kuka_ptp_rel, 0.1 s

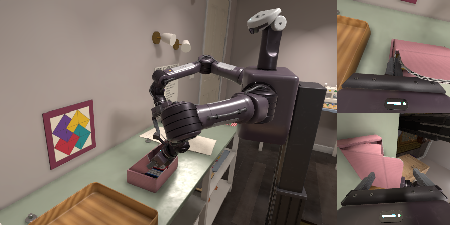R joints 104 20 -114 75 -69 55 65, 496 -40 1071, -47 41 -78, -85 1 52, 110. L joints 91 54 -126 124 -22 -52 -51, 505 152 951, 68 -9 -72, -7 -100 5, 2. Torso joints 814. Base. Camera 137 983 1517, 31 -90 -32, -94 -34 4

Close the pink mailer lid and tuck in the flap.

R: PTP_REL {A1 -3.00, A2 -1.63, A3 2.28, A4 -2.66, A5 0.69, A6 -0.43, A7 2.60}
L: PTP_REL {A1 0.02, A2 0.08, A3 -0.09, A4 0.03, A5 0.16, A6 0.03, A7 -0.14}
L: GRIP(0.0)
